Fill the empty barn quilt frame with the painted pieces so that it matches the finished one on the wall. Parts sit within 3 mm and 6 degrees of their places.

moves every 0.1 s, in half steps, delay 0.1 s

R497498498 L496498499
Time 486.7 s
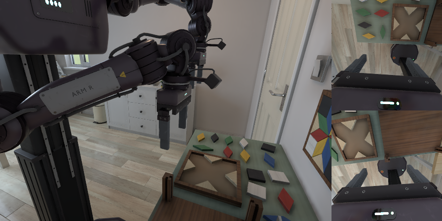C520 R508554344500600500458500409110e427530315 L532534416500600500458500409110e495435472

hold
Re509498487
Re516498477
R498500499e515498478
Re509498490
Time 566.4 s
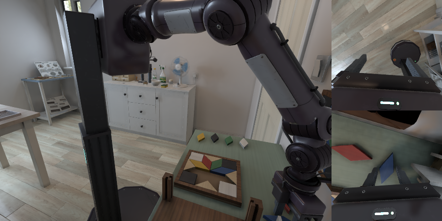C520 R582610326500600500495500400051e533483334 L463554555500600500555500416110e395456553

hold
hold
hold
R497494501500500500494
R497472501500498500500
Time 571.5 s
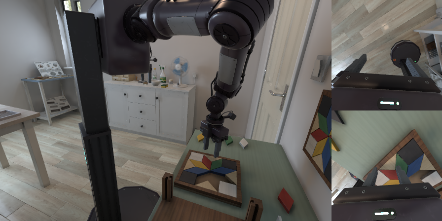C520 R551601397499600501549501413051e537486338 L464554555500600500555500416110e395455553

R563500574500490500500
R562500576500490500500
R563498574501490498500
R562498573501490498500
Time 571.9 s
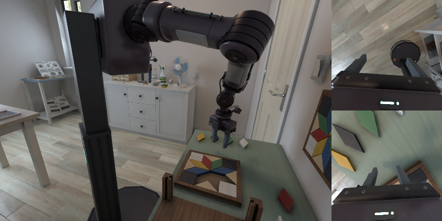C520 R565601413499600500555500416051e547495352 L463554555500600500555500416110e395455553

R562500573500490500500
R558504571500492500500
R551506561499494497500e526512576
R537506545499494497500
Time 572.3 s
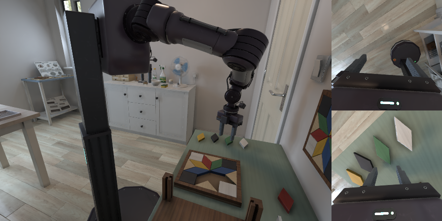C520 R579602430499600500561501421051e554501368 L463554555500600500555500416110e395455553

R523502527
R509502508
R501500498
hold
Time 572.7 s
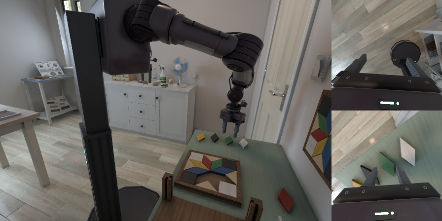C520 R585603437500600500563500422051e557501376 L463554555500600500555500416110e395455553

hold
R501516496
R502530494
R501532496
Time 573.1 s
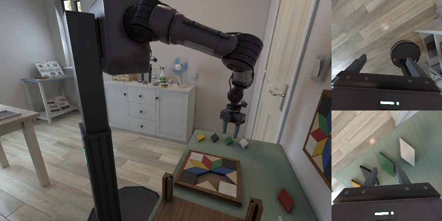C520 R585604436500600500563500422051e557502376 L463554555500600500555500416110e395455553

R499524497
R497514498
R498506499
hold
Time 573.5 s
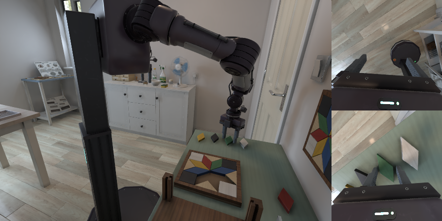C520 R585610436500600500563500422051e556504378 L463554555500600500555500416110e395455553

hold
R498498499502500501482
hold
hold
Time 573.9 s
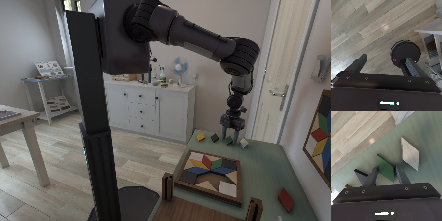C520 R585610436500600500563500422051e556505378 L463554555500600500555500416110e395455553

hold
hold
hold
R498494499
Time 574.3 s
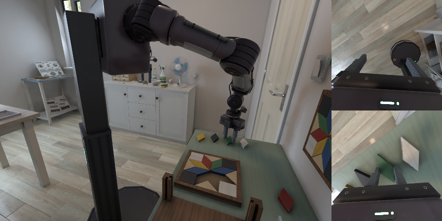C520 R585610436499600501563501422037e556505378 L463554555500600500555500416110e395455553

R498474499500500500495
R497454493
R482448473500504500500
R463456448499506502500
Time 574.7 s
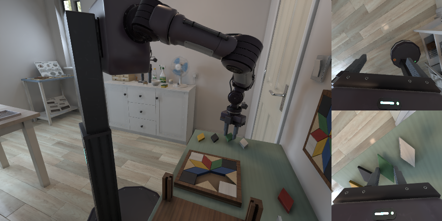C520 R585604435500600501563501422037e556502375 L463554555500600500555500416110e395455553

R451474430500508500500
R441494419500510500500
R439502415500510500500
R442502415500508500500
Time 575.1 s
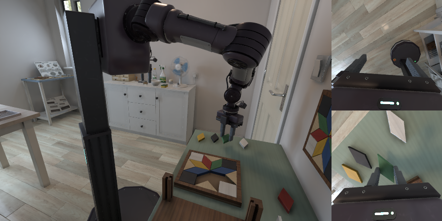C520 R573599420500600500557500418037e551498359 L463554555500600500555500416110e395455553

R441500416499508502500
R439500415501508503500
R439502415502510501500
R439502415500510500500
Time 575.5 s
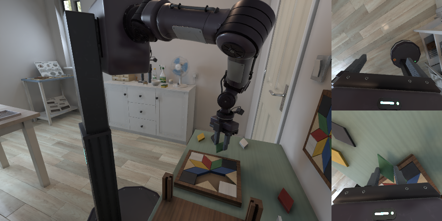C520 R561599401499600500552501414037e542490344 L463554555500600500555500416110e395455553

R441502416500508500500
R441500416500508500500
R441500416500510500500
R441502416500508500500e449452468
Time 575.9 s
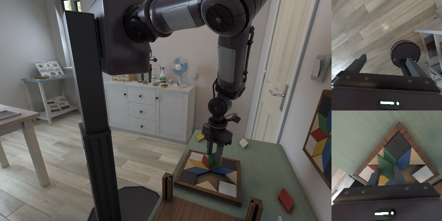C520 R548600383500600500545500411037e531479333 L463554555500600500555500416110e395455553

R443502420500508500500
R449504432500508500500
R465514452
R482522476
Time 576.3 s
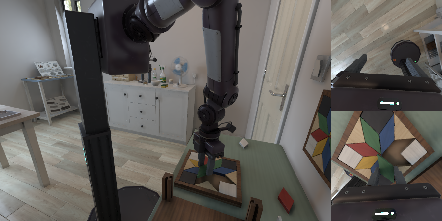C520 R536601367499600500540500408037e521469327 L463554555500600500555500416110e395455553

R494516491500500500500
hold
hold
hold
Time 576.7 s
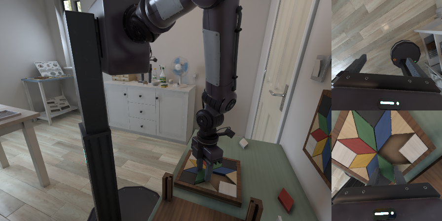C520 R535604365499600500540500408037e521470328 L464554555500600500555500416110e396455553

R497500501500502500500
hold
R497504501
R499506502
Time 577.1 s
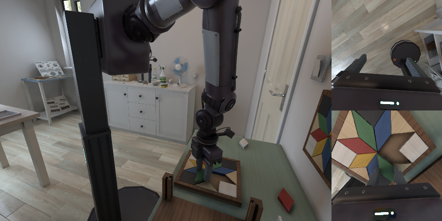C520 R535604365499600500539500408037e522470328 L463554555500600500555500416110e395455553

R497506501
R497504498
R497504498
R497506498
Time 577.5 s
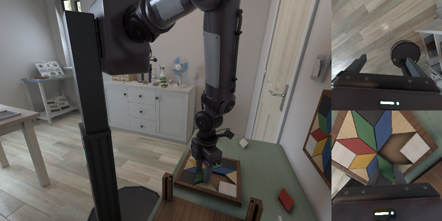C520 R535605365499600500539500408037e522471328 L463554555500600500555500416110e395455553

hold
hold
hold
R497500501501500498510
R497500501501500498505
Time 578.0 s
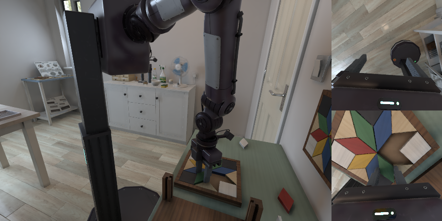C520 R535606365499600500539500408037e523471328 L463554555500600500555500416110e395455553

hold
hold
hold
hold
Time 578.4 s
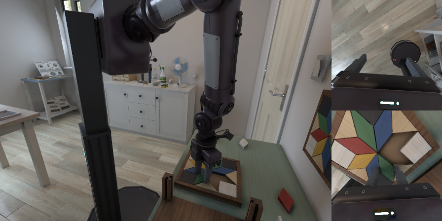C520 R535606365500600500539500408042e523471328 L463554555500600500555500416110e395455553

R504488498
R513470495499498497500
R537466489503494492509
R568478478505490489500
